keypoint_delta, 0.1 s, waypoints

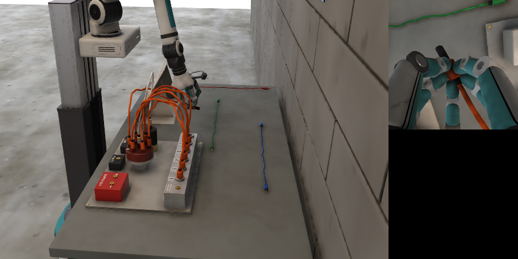R -13 683 1712, 29 96 6, -90 29 -32, 19, tips 0 -18 146, 13 -4 146, 10 14 146, -11 14 146, -15 -5 146. Base. Camera 832, 0 42 91, 100 0 0

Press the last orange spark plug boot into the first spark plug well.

R510467500467512486493500494t500505498i493503496m495494496r505494496l507502497 B500500500
